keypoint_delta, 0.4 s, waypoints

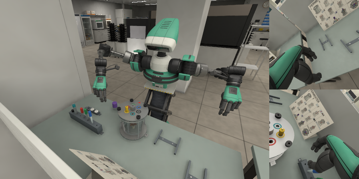R -193 432 630, -2 100 -1, 7 -1 -100, 33, tips 14 23 124, 24 71 125, 6 71 125, -10 41 66, -21 39 59. L 476 440 519, -1 100 0, 45 0 89, 46, tips 15 -16 124, 24 -77 125, 6 -77 125, -10 -40 66, -22 -39 60. Base. Camera 703, 0 51 86, 100 1 0

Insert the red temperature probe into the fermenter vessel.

R353541530515501496488501506t500500500i500500500m500499500r500500500l500499500 L500500500497500496502500504t500500500i500500500r500500500l500500500 B500500500
